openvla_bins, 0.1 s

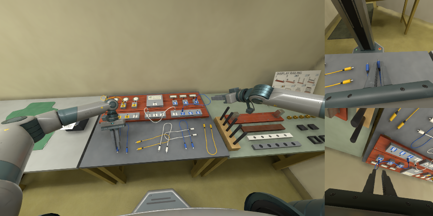R 351 -68 720, -31 -3 95, -91 28 -29, 21. L -274 238 657, 13 99 6, -98 13 -14, 10. Base. Camera 686, 0 -69 -73

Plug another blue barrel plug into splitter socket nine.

128 128 128 128 128 128 41 130 113 112 134 118 122 0 128 128 128
